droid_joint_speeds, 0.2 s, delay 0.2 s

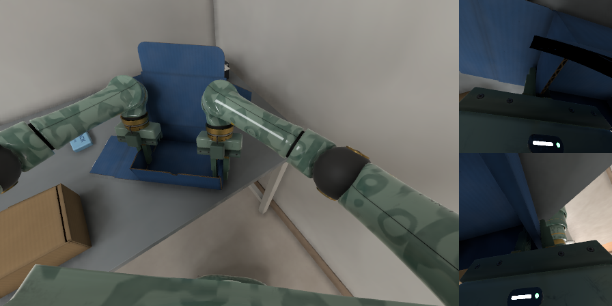R joints 63 -8 -66 58 119 -136 116, 409 55 43, -43 -3 -90, -5 -100 5, 19. L joints 59 41 -63 81 116 -125 77, 456 291 17, -32 1 -95, -3 -100 0, 3. Torso joints 321. Base. Camera 141 6 546, 56 5 -83, 9 -100 0

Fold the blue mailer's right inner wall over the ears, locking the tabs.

[-0.13, 0.14, 0.19, 0.24, -0.06, 0.12, -0.16, 0.95, 0.00, 0.00, 0.00, 0.00, 0.00, 0.00, 0.01, 1.00, 0.000, 0.000, 0.000, 0.00]
